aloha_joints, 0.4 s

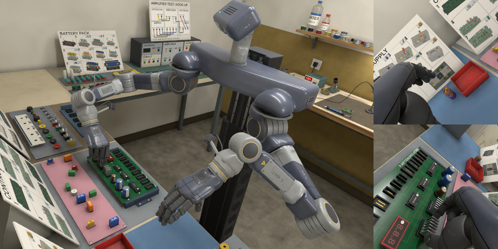R joints 64 72 -87 89 106 -78 -69, 438 -224 62, 0 0 -100, 0 100 0, 12, tips 15 28 124, 15 66 125, 7 44 63, -10 43 56, -22 42 51. L joints 73 63 -64 128 56 -83 27, 440 235 191, 19 -4 -98, -96 20 -20, 96, tips 15 12 123, 21 -106 124, 4 -106 125, -13 -107 122, -28 -104 102. Torso joints 560. Base. Camera 832 599 741, -62 -62 -48, -75 64 14
[1.282, 1.091, -1.125, 2.239, 0.982, -1.457, 0.473, 1.00, 0.015, 0.012, 0.123, 0.021, -0.106, 0.124, 0.004, -0.106, 0.125, -0.013, -0.107, 0.122, -0.028, -0.104, 0.102, 1.126, 1.260, -1.512, 1.559, 1.858, -1.366, -1.204, 0.13, 0.015, 0.028, 0.124, 0.015, 0.066, 0.125, 0.007, 0.044, 0.063, -0.010, 0.043, 0.056, -0.022, 0.042, 0.051, 0.560, 0.000, 0.000, 0.000]

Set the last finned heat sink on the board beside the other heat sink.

[1.282, 1.091, -1.125, 2.239, 0.982, -1.457, 0.473, 1.00, 0.015, 0.012, 0.123, 0.021, -0.106, 0.124, 0.004, -0.106, 0.125, -0.013, -0.107, 0.122, -0.028, -0.104, 0.102, 1.121, 1.257, -1.517, 1.551, 1.853, -1.362, -1.187, 0.00, 0.016, 0.038, 0.121, 0.017, 0.055, 0.122, 0.007, 0.044, 0.064, -0.010, 0.043, 0.056, -0.021, 0.041, 0.052, 0.560, 0.000, 0.000, 0.000]
